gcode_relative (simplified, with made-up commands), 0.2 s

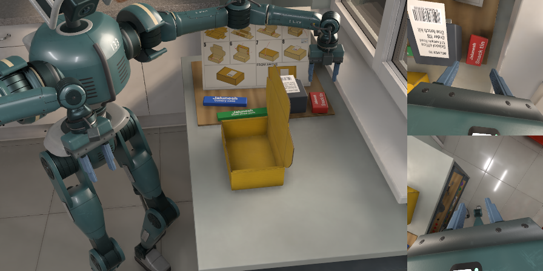R 379 -199 280, 26 -1 -96, -1 -100 1, 44. L 434 673 140, -1 0 -100, 75 67 -1, 71. Base. Camera 1147 -570 1056, -56 52 -64, 71 71 -5

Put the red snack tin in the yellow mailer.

M100 (base) 0.0 5.8 0.4
